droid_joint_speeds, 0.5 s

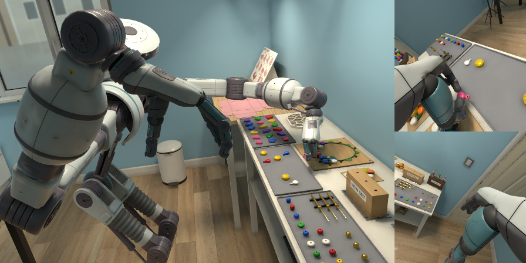R joints 16 82 65 97 87 -105 0, 475 -702 1300, 0 0 -100, 100 0 0, 119, tips 21 -14 152, 30 130 154, 6 130 155. L joints 106 25 -78 72 106 -71 -56, 810 -23 899, -1 1 -100, 13 99 1, 6, tips 24 -38 134, 27 -74 136, 9 -55 81. Torso joints 409. Camera 611 -1231 1546, -19 91 -37, 98 15 -13

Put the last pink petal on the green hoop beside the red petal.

[0.00, 0.00, 0.00, 0.00, 0.00, 0.00, 0.00, 0.00, 0.000, 0.000, 0.000, 0.000, 0.000, 0.000, 0.000, 0.000, 0.000, 0.05, 0.32, -0.14, 0.24, -0.60, 0.53, 1.38, 1.00, 0.000, -0.004, -0.002, 0.002, 0.004, -0.003, 0.000, -0.002, -0.002, 0.000]
